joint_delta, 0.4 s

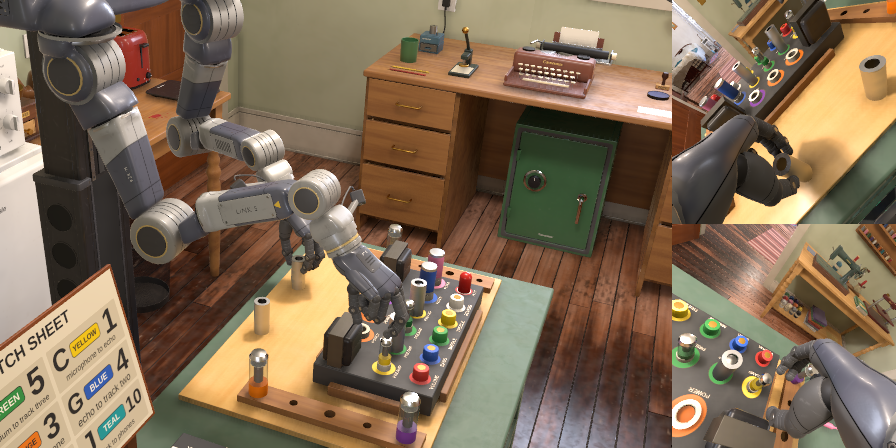R joints -2 30 0 81 -5 -75 7, 577 -199 990, 0 0 -100, 99 -11 0, 43, tips 15 18 124, 24 76 125, 6 76 125, -10 41 60, -22 40 55. L joints -21 -14 -10 112 -12 -64 18, 334 51 908, 0 0 -100, -97 26 0, 25, tips 15 -27 125, 24 -67 125, 6 -67 126, -10 -40 66, -21 -39 59. Torso joints 710. Base. Camera 894 -1287 1754, -30 83 -46, 93 37 6

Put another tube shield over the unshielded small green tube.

R564392530676570432377503t500498500i500501500m500501500r500499505l501499504 L505555493517512429490484t500492498i500502500m500505498l500500500
